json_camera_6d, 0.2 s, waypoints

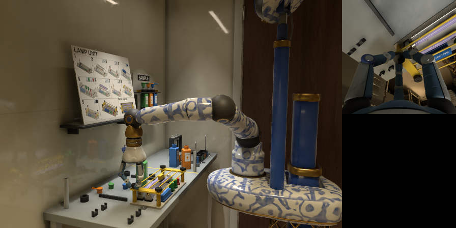R -138 267 1025, 0 100 8, 100 -1 5, 20, tips 0 -18 145, 16 9 146, -15 9 146. Base. Camera 430, 0 -100 -8
{"arm": {"position": [-0.138, 0.267, 1.025], "rotation": [-0.053, -0.076, 0.996, 0.999, -0.008, 0.053], "gripper": 0.020, "thumb": [0.000, -0.018, 0.145], "index": [0.016, 0.009, 0.146], "middle": [-0.015, 0.009, 0.146]}, "base": [0.000, 0.000, 0.000]}

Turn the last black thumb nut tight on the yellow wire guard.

{"arm": {"position": [-0.138, 0.268, 1.026], "rotation": [0.153, -0.078, 0.985, 0.988, 0.005, -0.153], "gripper": 0.005, "thumb": [0.000, -0.006, 0.140], "index": [-0.001, -0.001, 0.136], "middle": [0.001, 0.000, 0.136]}, "base": [0.000, 0.000, 0.000]}
